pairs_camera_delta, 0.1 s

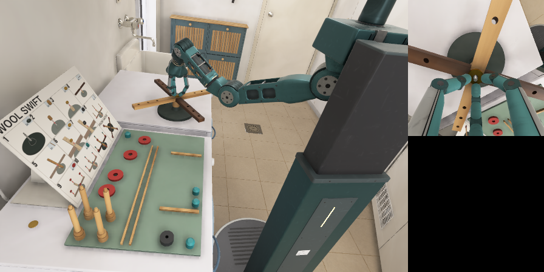R -135 -207 1133, -12 80 59, 39 59 -71, 16, tips 0 -20 153, 18 10 153, -8 5 152. Base. Camera 621, 12 -80 -58

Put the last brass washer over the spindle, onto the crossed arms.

position x=+0 y=+2 z=+1 grip=-15 thumb thumb_x=+0 thumb_y=+8 thumb_z=-3 index index_x=-10 index_y=-6 index_z=-5 middle middle_x=+9 middle_y=-5 middle_z=-5 | base forward=+0 left=+0 turn_left=+0.0
